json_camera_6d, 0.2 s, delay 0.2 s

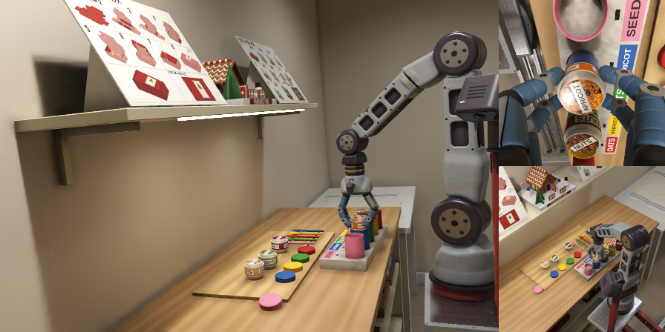R 340 173 1392, 10 99 10, -90 5 43, 38, tips 18 -27 146, 18 27 146, -18 27 146, -18 -28 146. Base. Camera 467, -9 -99 -11
{"arm": {"position": [0.340, 0.173, 1.392], "rotation": [-0.418, 0.137, -0.898, -0.903, 0.049, 0.428], "gripper": 0.038, "thumb": [0.018, -0.027, 0.146], "index": [0.018, 0.027, 0.146], "middle": [-0.018, 0.027, 0.146], "ring": [-0.018, -0.028, 0.146]}, "base": [0.000, 0.000, 0.000]}

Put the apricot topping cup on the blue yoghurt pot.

{"arm": {"position": [0.340, 0.172, 1.392], "rotation": [-0.418, 0.137, -0.898, -0.903, 0.050, 0.428], "gripper": 0.040, "thumb": [0.019, -0.028, 0.146], "index": [0.018, 0.028, 0.146], "middle": [-0.018, 0.028, 0.146], "ring": [-0.018, -0.029, 0.146]}, "base": [0.000, 0.000, 0.000]}
